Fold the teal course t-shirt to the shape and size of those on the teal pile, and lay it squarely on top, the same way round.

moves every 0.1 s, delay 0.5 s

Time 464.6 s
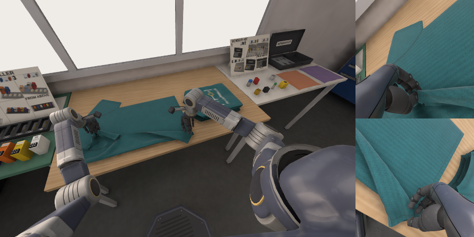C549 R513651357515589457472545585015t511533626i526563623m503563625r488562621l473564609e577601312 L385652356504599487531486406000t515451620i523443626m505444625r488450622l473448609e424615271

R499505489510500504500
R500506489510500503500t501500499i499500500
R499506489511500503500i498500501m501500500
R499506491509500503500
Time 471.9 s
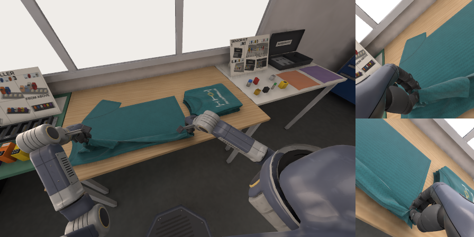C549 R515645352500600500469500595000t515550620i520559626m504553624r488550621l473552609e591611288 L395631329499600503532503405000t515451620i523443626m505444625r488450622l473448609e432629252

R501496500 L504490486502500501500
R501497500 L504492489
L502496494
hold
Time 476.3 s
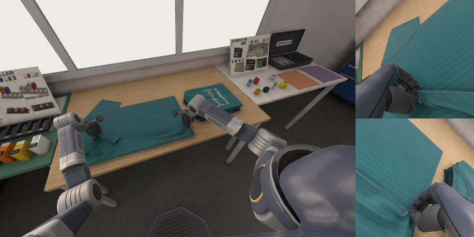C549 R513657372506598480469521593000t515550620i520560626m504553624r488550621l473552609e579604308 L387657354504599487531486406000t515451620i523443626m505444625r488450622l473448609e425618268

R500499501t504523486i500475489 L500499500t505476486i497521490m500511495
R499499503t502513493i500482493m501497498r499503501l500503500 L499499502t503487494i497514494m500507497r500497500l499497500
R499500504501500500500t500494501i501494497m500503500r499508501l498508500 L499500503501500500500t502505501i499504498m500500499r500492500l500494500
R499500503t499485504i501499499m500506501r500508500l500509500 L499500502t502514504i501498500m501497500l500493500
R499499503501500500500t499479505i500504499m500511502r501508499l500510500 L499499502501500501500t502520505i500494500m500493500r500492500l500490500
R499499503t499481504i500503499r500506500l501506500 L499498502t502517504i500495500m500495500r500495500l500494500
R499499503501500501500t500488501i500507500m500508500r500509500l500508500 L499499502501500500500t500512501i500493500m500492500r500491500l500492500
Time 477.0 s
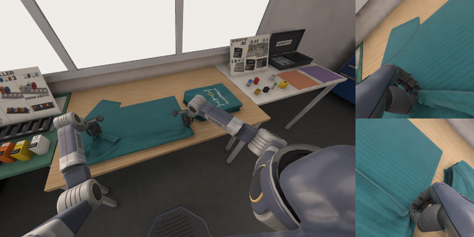C549 R513657372506598480469521593000t515550620i520560626m504553624r488550621l473552609e579604308 L386657355504599487531486406000t514451620i522443626m504444625r488450622l473448609e425618268

R499499504502500501500t500497500i500503500m500502500r500505500l500504500 L499499503502500500500t500502500i500498500m500498500r500495500l500496500
R499499504t500496500i500506501m500505500r500507500l500507500 L499499502t499504499i500494500m500494500r500492500l500492500
R499499504501500500500t500498500i500504500m500503500e498496504 L499499502501500501500t500501500i500497500m500497500r500497500l500496500
R498499506503500501500t500497500i500504500m500504500r500504500l500504500e499496504 L498498505502500501500t500504500i500495500m500495500r500495500l500495500
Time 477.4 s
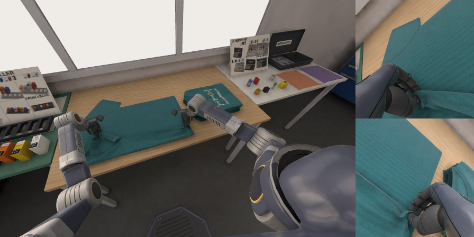C549 R512657374506598481469520593006t515538623i521559625m504559625r488558621l472561609e579604309 L386657356504599488531487406007t515463623i521441625m504441625r488442622l472440609e425617269

R498499509504500501500r500502500l500502500 L497498508504500501500
R497498510504500501500 L497498509505500501500t500503500i500497500m500497500r500497500l500497500
R497498510504500502500i500501500m500501500r500501500l500501500 L497497509505500502500t500503500i500497500m500497500r500497500l500497500
R497498510505500502500 L497496509504500502500m500498500r500498500
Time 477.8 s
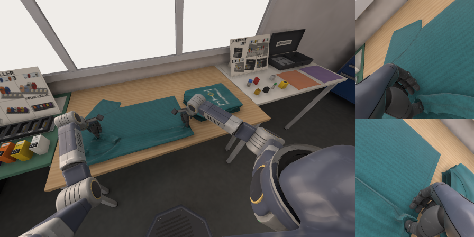C549 R512657376506598483469518593024t515527625i521565625m504566625r488566621l472568609e578604309 L385657358504599490531489406023t515473625i521435625m504435625r488434622l472432609e424617270

R497497509505500501500 L497496508504500501500
R497491507504500501500 L498492506
R498485505503500501500 L498487503
R498482504502500501500 L499484503
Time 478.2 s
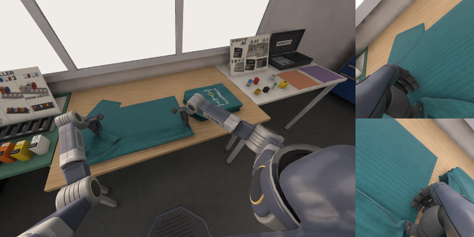C549 R511656380505599488469513594030t515524624i521569625m504570625r488570622l472572609e577603311 L384656361502600495531494405032t515476625i521430625m504430625r488429622l472427609e424616270

R498481503502500501500 L499484502
R498481504502500501500 L499483502
R498482504502500501500 L499484502
R497482503502500501500e500491506 L499485503
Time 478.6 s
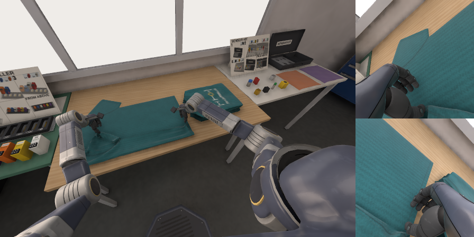C549 R509655385502600494469506595031t515524624i521570625m504570625r488571622l472573609e576603311 L383654365500600500531500405036t515478625i521428626m504428625r488427622l472425609e424615272

R498483503502500500500 L499486502
R499489502502500500500 L500491500
hold
L500499499
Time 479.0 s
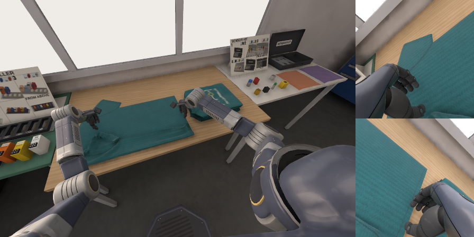C549 R508647387501600497469503595031t515524624i521570625m504570625r488571622l472573609e577601312 L382647367500600500532500405036t515478625i521428626m504428625r488427622l472425609e423612274

hold
hold
B505502498
B514505494
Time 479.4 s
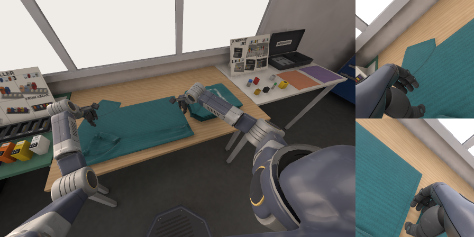C549 R507641389500600500468500595031t515524624i521570625m504570625r488571622l472573609e577598314 L382642368500600500532500405036t515478625i521428626m504428625r488427622l472425609e422610276

B524508490
L498502502500500500500 B532511486
B540513483
B545514481
B548516479
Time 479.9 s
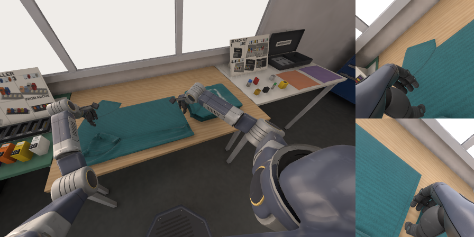C549 R507640390500600501468499595031t515524624i521570625m504570625r488571622l472573609e577598315 L382642369500600500532500405036t515478625i521428626m504428625r488427622l472425609e421610276

B550516478
B549516479
B546515480
B542514482
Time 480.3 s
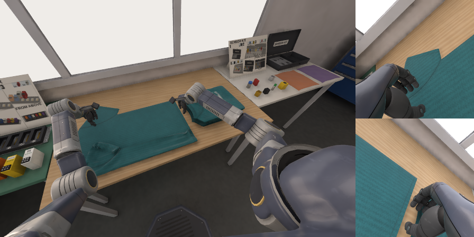C549 R507641390500600500468500595031t515524624i521570625m504570625r488571622l472573609e578598313 L382642369500600500532500405036t515478625i521428626m504428625r488427622l472425609e423610274

B536512485
B528509488
B519506492
B509503496
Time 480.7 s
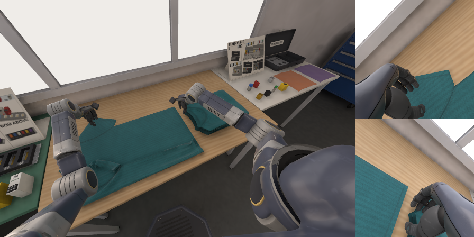C549 R507641389500600500468500595031t515524624i521570625m504570625r488571622l472573609e578598312 L382642368500600500532500405036t515478625i521428626m504428625r488427622l472425609e423610273

hold
hold
hold
hold
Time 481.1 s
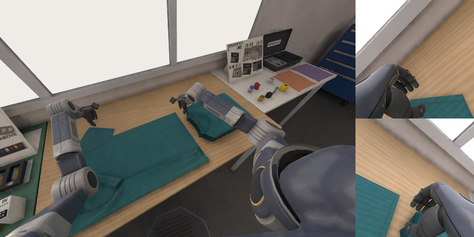C549 R508641388500600500468500595031t515524624i521570625m504570625r488571622l472573609e578598312 L382642368500600500532500405036t515478625i521428626m504428625r488427622l472425609e423610273

hold
hold
hold
hold
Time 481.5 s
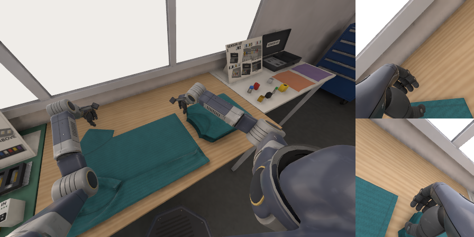C549 R507640389500600501468500595031t515524624i521570625m504570625r488571622l472573609e577598314 L382642368500600500532500405036t515478625i521428626m504428625r488427622l472425609e422611276

hold
R492502501501501500500 L495504497501498500500i500501500r500501500l500501500
R485505504501502500500 L490509495501496500500t500499500m500501500
R482505504501503501500 L487511494501496500500
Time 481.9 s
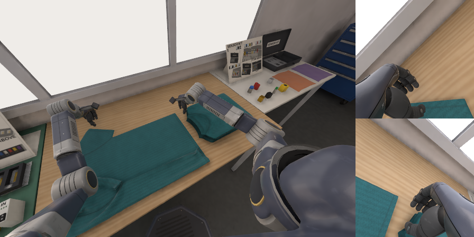C549 R507641389500600500468500595031t515524624i521570625m504570625r488571622l472573609e577598314 L382642368500600500532500405036t515478625i521428626m504428625r488427622l472425609e422610275

R482505504502503501500 L487510494501496501500t500498500i500501500r500501500
R482505503502503500500 L488510494501496501500t500499500m500501500
R484506503501503500500 L488510494501496501500t500499500r500501500l500501500
R488511503501503501500 L488509494501496500500i500501500m500501500
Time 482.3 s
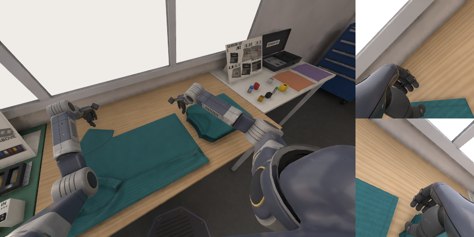C549 R505642390500600501469499595031t515524624i521570625m504570625r488571622l472573609e576598315 L380643368500600501534501406036t515478625i521428626m504428625r488427622l472425609e421611275

R493517503501502501500 L489510495501496500500t500499500r500501500l501502500
R495520503501502500500 L489510495501495501500i500501500m500501500
R496519502501502500500e491503501 L489509495501496501500
R498514501 L493508496501498500500
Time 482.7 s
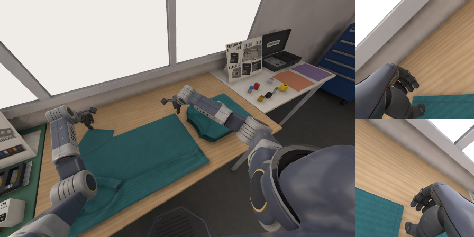C549 R497644392500600503474497596031t515524624i521570625m504570625r488571622l472573609e569599317 L375648366499600502539502408033t515477625i521429625m504429625r488428622l472426609e421612273

R499509499 L498506497501499500500
R500507499 L501507498
R501508499 L501508499
R501509499 L501509500
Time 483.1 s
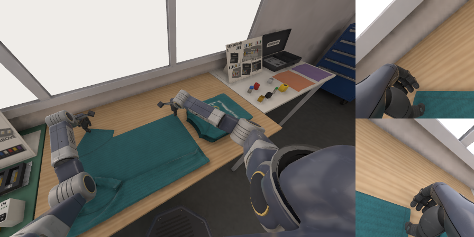C549 R494652394499600504477496597031t515524624i521570625m504570625r488571622l472573609e564601318 L370653364498600503545504411032t515476625i521430625m504430625r488429622l473428609e420613272

R500509499 L501508500
R500507499 L501507499
R501505499 L501506498
R501504499
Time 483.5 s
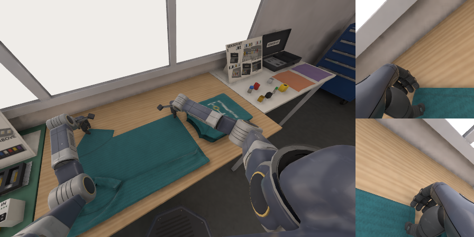C549 R493656394499600504478496597031t515524624i521570625m504570625r488571622l472573609e563602318 L368657363498600504547504412031t515476625i521430625m504430625r488430622l473428609e420614271

Rt501499500 L500504499t500501500
hold
hold
R500503498r500497500l500497500 L501504498r500503500l500502500
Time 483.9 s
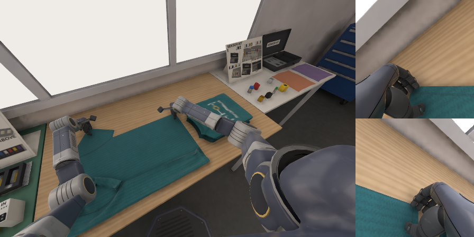C549 R493660394499600504478496597031t514524624i521570625m504570625r488571622l472573609e562603317 L368660364498600504546505412031t515476624i521430625m504430625r488430622l473428609e420614271

R501503497t501509498i500495499m500497499r500494500l500494500 L501504497t501492498i500505499m500502499r500506500l500506500
Rt502522494i500488497m500494498 L501504497t502480495i500511498m500505499
R501503497t504534488i499482495m500490497 L501503497t503469489i499517495m500509497
Rt504531486i499483494m500490497r500498500l500498500 L501502498t504468486i499517494m500510497r500502500l500502500
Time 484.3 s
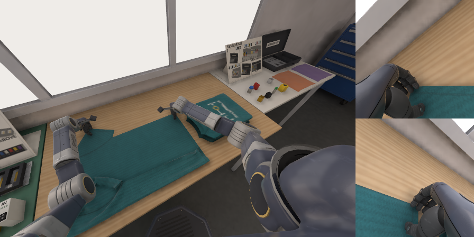C549 R493660395499600504478496597031t515524624i521570625m504570625r488571622l472573609e561603318 L368660364498600504546505412031t515476624i521430625m504430625r488430622l473428609e420613272

R501500498t503520490i499488496m500492498r500497500l500497500 L502501497t503478489i499514495m500509497r500504500l500504500
R501499497i500487496m501493499r500495500l500495500 Lt502482492r500504500
R501499497t502518491i500486496 L502500497t502482491i500514495m500504499r500504500l500504500
Rt503519491i500485495m501494499r500496500l501496500 L501501497499500500500t502488495i500514495m500504500r500504500l500504500
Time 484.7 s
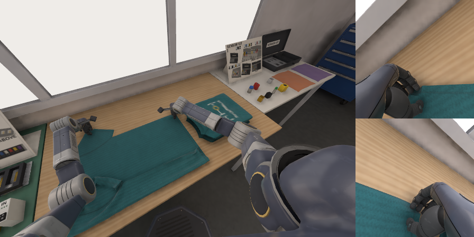C549 R493660394499600504478496597012t516537621i521562624m504566624r488565622l472567609e562604317 L368660364498600504546504412015t516465622i521437624m504433624r488435622l473433609e420614271

R500500497t502520490i499484495m500493498r500496500l501497500 L501501497r500504500l500504500
R500500497i499484494m500492498l500497500 L501500497t502491496m500503500r500504500l500504500
R501500497t502521489i499483494m500491497r500497500l500497500 L502500497t503489495i499515495m501504500r500504500l500503500
R501500497t503523488i500482493m500491497r500498500l500497500 L502500497
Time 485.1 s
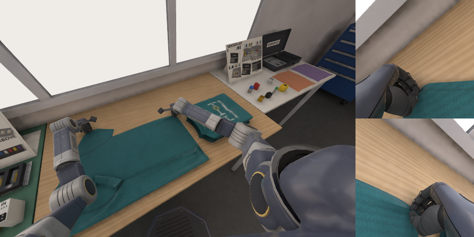C549 R494661393499600504478496597000t517546619i521559623m504560623r488561622l472563609e562604316 L369660363498600504546505412000t516448616i520442623m504443621r488439622l473437609e421615270

R501500497499500500500t503524487m500491496r500498500 Lt503487493i498517494m501505499l500502500
Rt503525486i499481492m500490496r500498500l500498500 L501501497t503483491i498518493m500506498r500502500l500503500
R500500498i497480492r500498500l500498500 L501501497t504483490i498519492m500507497r500502500
R500500498t502524486m501493497r500498500 Lt504482489i498520491r500503500l500502500
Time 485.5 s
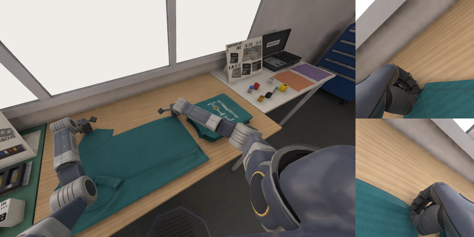C549 R494660392499600504478496597000t517545620i520559624m504559624r488557622l472559609e563605316 L369660362498600504546504412000t516447616i521443624m504445622r488444622l472442609e421615270

Ri498479491m501493497 Lt504483490i495516493m500507497l500502500
Rt503525486m501492497r500499500l500499500 Lt503487493i496510496r500502500
Ri497479491r500499500 Lt502517509i501495503m500499502r500503500l500504500
Ri492481492r500499500l500499500 Lt502515509i501498503m501501502r500504500l500504500
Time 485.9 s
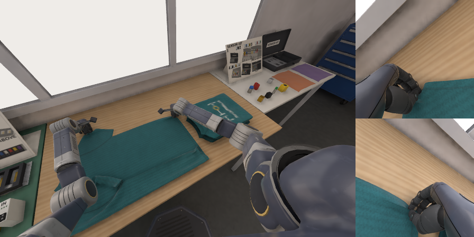C549 R494660392499600503478496597000t518547620i523559625m504555623r488554622l472556609e563605316 L369660362498600504546504412000t516447618i524445625m504447623r488446622l472445609e421616269

R500499498r500499500l500499500 L501498498t501514508i499499502m501502502
R501496497m501492497r500499500l500499500 L502495497i499502501m501504501
R502495497t504523486i496478490m501491496r500499500l500499500 L502494497t501510506i499505499m501505500
Ri498478490 L502495497
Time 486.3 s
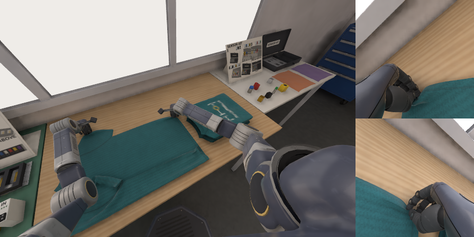C549 R494660392499600503478496597000t519549619i529556625m504554624r488553622l472555609e563605315 L370660361498600503546504412000t513441615i521451623m503448623r488449622l472447609e421616269

R501498499501499500500r500499500
Rl500499500 Lt502506502i498508497m501506497
R500499499500500500500 Lt503492495i497516494m502510495
Lt505480486i496524489m502513492
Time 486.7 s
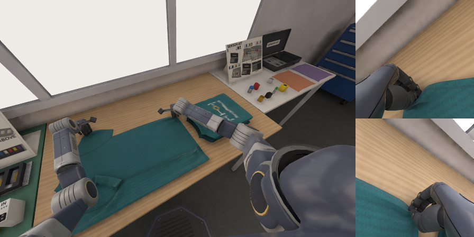C549 R494659391499600503478497597000t516550619i522558626m504555624r488552622l472554609e564605315 L370659361498600503546504412000t514444619i522448626m503449626r488452622l472451609e422616269

Lt506476484i497525488m502514492
Lt506477485i497524488
Lm502513493
hold
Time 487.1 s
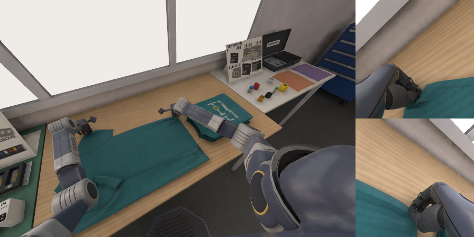C549 R494659391499600504477496597000t515550619i520558626m503555624r488551622l472553609e565605315 L370658360498600503546504412000t514444620i522447626m503450627r488453622l472451609e422617268

Li497521489
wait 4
L501498499t506480487i497519490m502511493
L500497499t504491495i498511495m501506496r500498500l500498500
L500495500t502513503i499496499m500494499r500492500l500493500
L500494500t501517505i499495500m500495499r500493500
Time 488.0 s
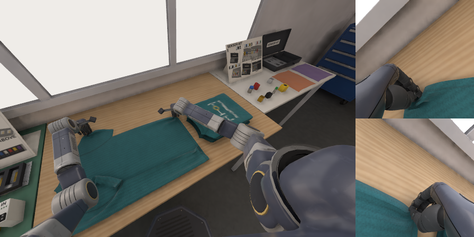C549 R494659391499600504477496597000t515550619i520558626m503555624r488550622l472552609e565605315 L370658360498600503546504412000t513443619i522452625m503452626r488453622l472451609e422617268

L500494500t502525506i501487501m501488500r500488500l500487500
L500494500t502520507i500492502m500494501r500495500l500495500
L500494500t502528507i501486502m501487501r500489500l501489500
L500494500t501523508i500490502m501493501r500498500l501498500
L500493500t501532508i501485502m500489501r500490500l500491500
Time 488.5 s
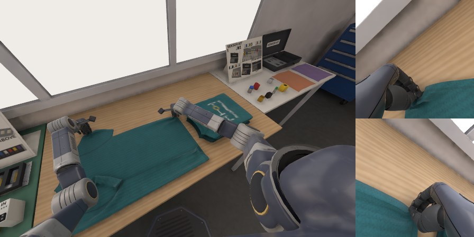C549 R494659391499600504477496597000t515550619i520558626m503555624r488550622l472552609e565605315 L370657360498600503546504412000t513443618i521451625m503450626r488450622l472449609e422616268

L500493500t500526508i501487504m500492502r499500500l500499500
L500494500t500534508i501478505m500489502r500492500l500492500
L500495500t500528508i501485506m500490503r500501500l500501500
L500495499t500532506i501482503m500486502r500492500l500492500
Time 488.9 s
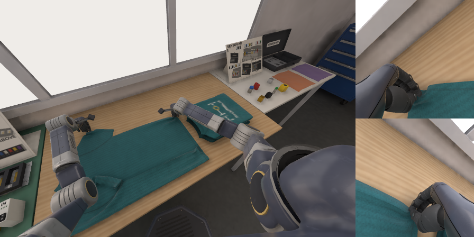C549 R494659391499600504477496597000t515550619i520558626m503555624r488550622l472552609e564605315 L370655361498600503546504412000t514444616i522450622m503446623r488438622l472436609e422616269

L500496499t500515501i500489500m501487501r500491500l500491500
Li499491499r500491500
hold
Lm500498500
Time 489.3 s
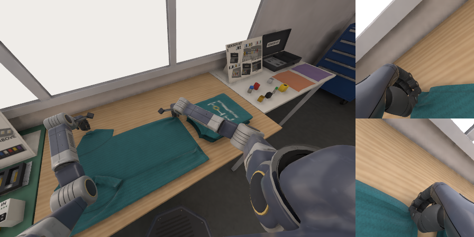C549 R494659391499600504477496597000t515550619i520558626m503555624r488550622l472552609e564605315 L370652361498600503546504412009t514462621i523437626m503439624r487432622l472430610e421615270

Lt501500501
Li499501499
hold
L501499499
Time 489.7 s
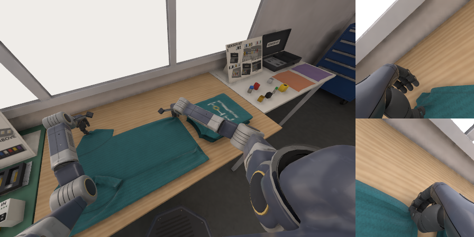C549 R494659391499600504477496597000t515550619i520558626m503555624r488550622l472552609e564605315 L370651361498600503546504412044t514483623i522424626m504425625r487424622l472422610e421615270

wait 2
L501502498
L500505497
L500507497
L499508497
L500509496
L500510496
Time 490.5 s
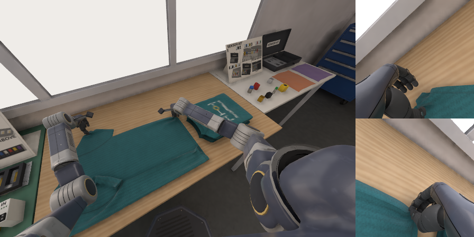C549 R494659391499600504477496597000t515550619i520558626m503555624r488550622l472552609e564605315 L370651361498600503546504412044t515483624i521424625m504424625r487423622l472421610e421615270

L500510496
L500509496
L500507497
L499505498
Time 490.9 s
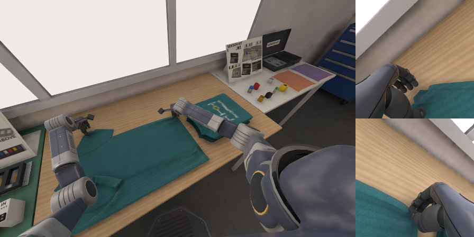C549 R494659391499600504477496597000t515550619i520558626m503555624r488550622l472552609e564605315 L369655360498600503546504412044t515483624i521424625m504424625r487423622l472421610e421616269

L500504498
hold
hold
Lr500503500l500503500
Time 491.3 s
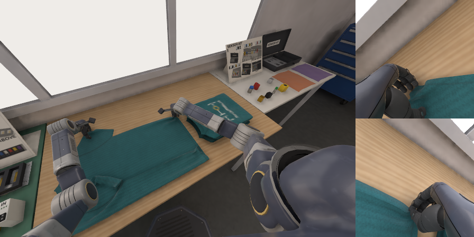C549 R494659391499600504477496597000t515550619i520558626m503555624r488550622l472552609e565605315 L369660359498600503546504412044t515483624i521424625m504424625r487423622l472421610e422617268

Lt500492500i500504500m500502500r500506500l500506500
Lt501484498i500508499m500504499
Lt501477495i500511498m500506498
Lt502479495i500510498m500507499r500504500l500504500
Lt501489497i500506499r500505500l500505500
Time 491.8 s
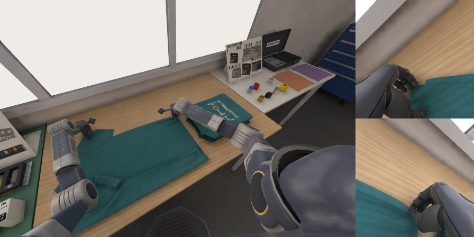C549 R494659391499600504477496597000t515550619i520558626m503555624r488550622l472552609e564605315 L369660359498600504547504412044t515483624i521424625m504424625r487423622l472421610e421617268

Lt500501501i500502500m500504500r500505500l500505500
Lt499506502i500499501r500505500l500505500
Lt499507503m500501501
Lt499507502i500498501r500503500
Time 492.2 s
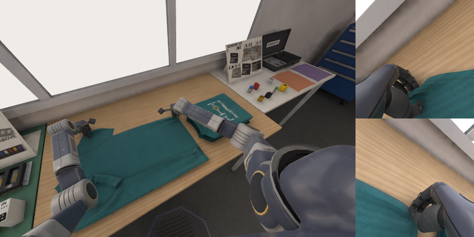C549 R494659391499600504477496597000t515550619i520558626m503555624r488550622l472552609e564605315 L369660359498600503546504412022t516467622i521433624m504428624r487429622l472427610e421617268

Lt499507502i500498501m500499501r500499500l500499500
Lt499509502i500496501m500498500r500495500l500495500
Lt499510502i500495501m500497500r500493500l501493500
Lt499510502
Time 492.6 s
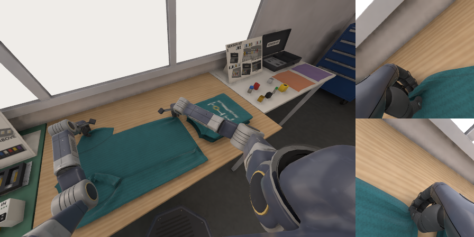C549 R494659391499600504477496597000t515550619i520558626m503555624r488550622l472552609e564605315 L369661359498600504546504412014t516463621i521436624m504433624r487435622l472433610e422617267

Lt500510502
Lt500505502i500501500r500502500l500502500
Lt500503501r500504500
L501503498500500500500t501496500i500504499m500501500r500505500l500506500
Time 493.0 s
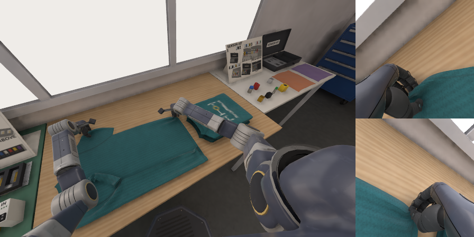C549 R494659391499600504477496597000t515550619i520558626m503555624r488550622l472552609e564605315 L369660359498600504546504412021t515468622i521433625m504432625r487433622l472431610e422617268

Lt500500501i500503500m500503500r500501500l500502500
L500503498t501496499i500503499m500501500r500502500l500503500
Lt501487496i500507498m500503499r500502500l500502500
Lt502478493i500511497m500505498r500504500l500503500
